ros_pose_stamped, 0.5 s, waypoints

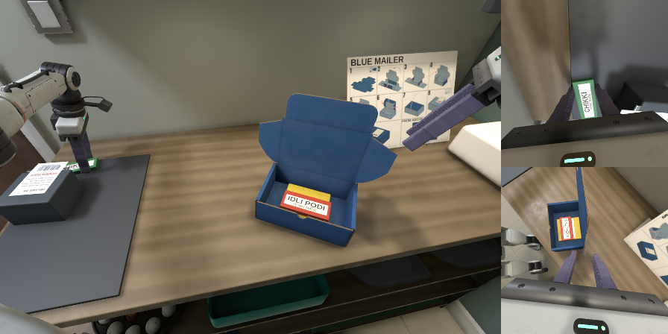R 594 -145 229, 7 41 -91, 96 -28 -5, 39. L 463 680 24, -14 15 -98, -74 -67 0, 50. Base. Head 20 42. Camera 149 29 474, 70 26 -67, 34 -94 0
right_pose: {position: {x: 0.5936, y: -0.1451, z: 0.2292}, orientation: {x: -0.786, y: -0.581, z: -0.154, w: 0.145}}
right_gripper: {position: 0.0394}
left_pose: {position: {x: 0.4628, y: 0.6804, z: 0.0243}, orientation: {x: -0.908, y: 0.405, z: 0.097, w: 0.041}}
left_gripper: {position: 0.0497}
base: {forward: 0.0000, left: 0.0000, turn_left: 0.000}
head: {pan: 0.351, tilt: 0.732}

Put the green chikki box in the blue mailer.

right_pose: {position: {x: 0.5935, y: -0.1451, z: 0.2295}, orientation: {x: -0.786, y: -0.581, z: -0.154, w: 0.145}}
left_pose: {position: {x: 0.4629, y: 0.6797, z: 0.0378}, orientation: {x: -0.907, y: 0.408, z: 0.097, w: 0.041}}
left_gripper: {position: 0.0467}
